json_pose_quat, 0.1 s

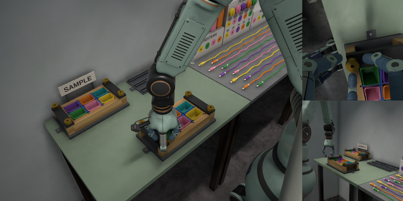R 286 199 861, 0 0 -100, 74 -67 0, 43, tips 0 -30 146, 25 15 146, -25 15 147. Base. Camera -93 534 1496, 59 -46 -67, -65 -76 -5
{"arm": {"position": [0.286, 0.199, 0.861], "rotation": [0.002, 0.914, 0.406, -0.001], "gripper": 0.043, "thumb": [0.000, -0.030, 0.146], "index": [0.025, 0.015, 0.146], "middle": [-0.025, 0.015, 0.147]}, "base": [0.000, 0.000, 0.000]}

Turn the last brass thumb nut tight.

{"arm": {"rotation": [0.002, 0.807, 0.591, 0.000], "index": [0.026, 0.015, 0.146], "middle": [-0.026, 0.014, 0.146]}}
